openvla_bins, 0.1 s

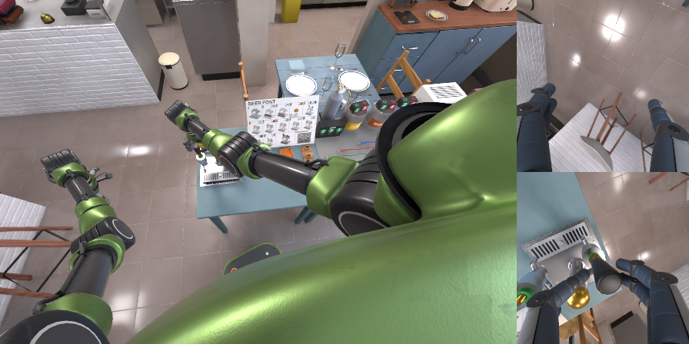R -294 -113 923, -29 38 88, -94 -28 -18, 37, tips 0 -27 145, 12 27 146, -12 27 147. L -688 60 833, -35 10 93, 36 93 3, 126, tips 0 75 145, 12 -74 147, -12 -74 147. Base. Head -27 63. Camera 1816, 0 -45 -89

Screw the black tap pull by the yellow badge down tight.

128 128 128 130 108 88 76 128 128 128 128 128 128 128 128 128 128 128 128 128 128 128 255 128 128 128 128 128 128 128 128 128 128 128 128 128 128
